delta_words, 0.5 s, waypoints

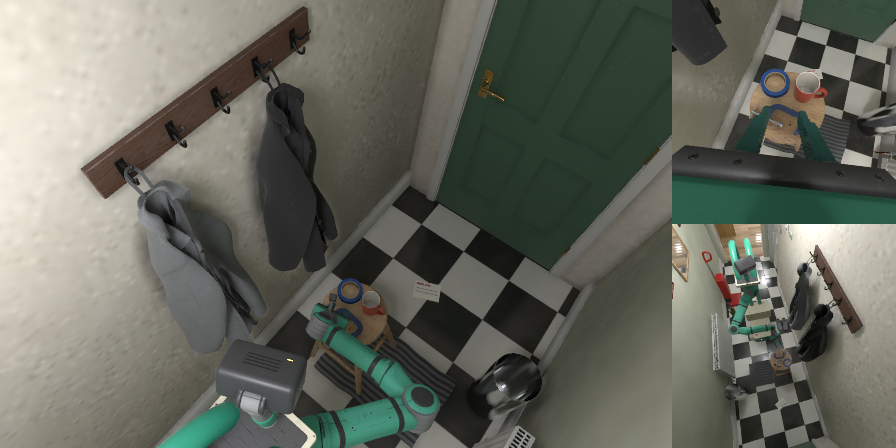R 0 1675 625, 24 83 51, 88 4 -47, 48. Camera 2482, -1 86 51, 100 1 0

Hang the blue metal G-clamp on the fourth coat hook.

R left 43 down 179 away 43 tipnear 5 cw 18 tipleft 1
